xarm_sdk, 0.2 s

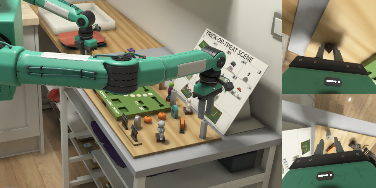R 781 -195 913, 0 0 -100, -79 -61 0, 36. L 402 483 826, 0 0 -100, 61 -79 0, 30. Base. Camera 294 -1576 1709, 16 88 -45, 99 -16 5
right.set_servo_cartesian([780.9, -194.6, 913.2, 180.0, 0.0, -52.5])
right.set_gripper_position(276)
left.set_servo_cartesian([401.7, 482.5, 825.7, 179.7, 0.0, 37.5])
left.set_gripper_position(233)
base.move(0.0, 0.0, 0.0)

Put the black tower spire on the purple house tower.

right.set_servo_cartesian([781.1, -194.7, 913.0, 180.0, 0.0, -52.4])
left.set_servo_cartesian([404.0, 480.2, 834.9, 179.7, 0.0, 38.0])
left.set_gripper_position(0)
base.move(0.2, 0.0, 0.0)
